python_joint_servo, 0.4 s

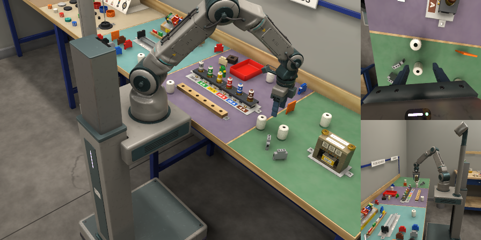R joints 60 34 27 104 -20 46 -126, 451 -319 118, 1 0 -100, 97 22 1, 62. Torso joints 530. Base. Camera -608 -948 968, 52 59 -62, 77 -64 3
arm.servo_j([1.039, 0.599, 0.467, 1.813, -0.349, 0.810, -2.197])
arm.gripper.move(0.062)
torso.move(0.530)
base.move(0.000, 0.000, 0.000)

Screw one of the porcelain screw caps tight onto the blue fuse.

arm.servo_j([1.095, 0.689, 0.452, 1.720, -0.382, 0.813, -2.311])
